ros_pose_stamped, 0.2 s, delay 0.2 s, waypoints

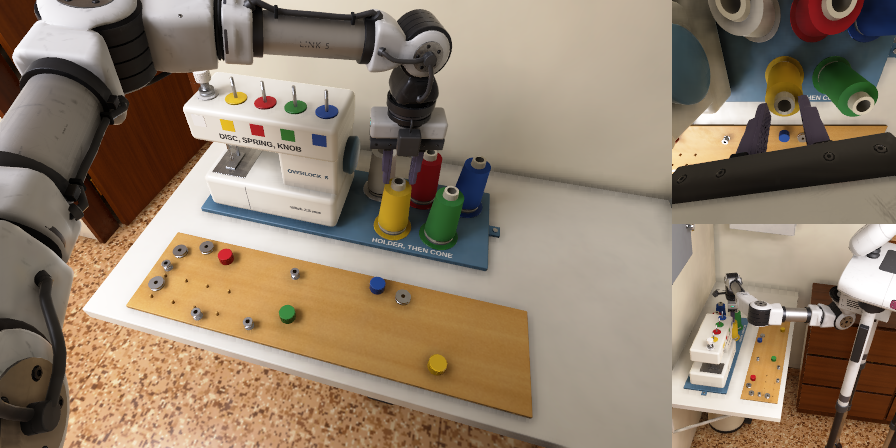R 788 -18 145, 0 0 -100, 51 -86 0, 34. Base. Camera 324 -201 588, 54 37 -76, 55 -83 -1
pose: {position: {x: 0.7879, y: -0.0179, z: 0.1446}, orientation: {x: -0.964, y: -0.267, z: 0.000, w: 0.001}}
gripper: {position: 0.0337}
base: {forward: 0.0000, left: 0.0000, turn_left: 0.000}

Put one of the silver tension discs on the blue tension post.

pose: {position: {x: 0.7356, y: -0.0551, z: 0.1526}, orientation: {x: -0.962, y: -0.272, z: 0.002, w: 0.002}}
base: {forward: 0.0000, left: 0.0005, turn_left: 0.000}
